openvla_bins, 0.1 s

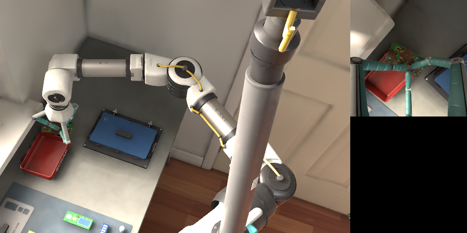R -391 55 1383, -21 47 86, 97 16 15, 12, tips 0 -9 166, 13 7 168, -12 6 167. Camera 2037, 11 -55 -83

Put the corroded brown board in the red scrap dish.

126 132 125 139 115 102 0 128 128 128 128 128 128 128 128 128
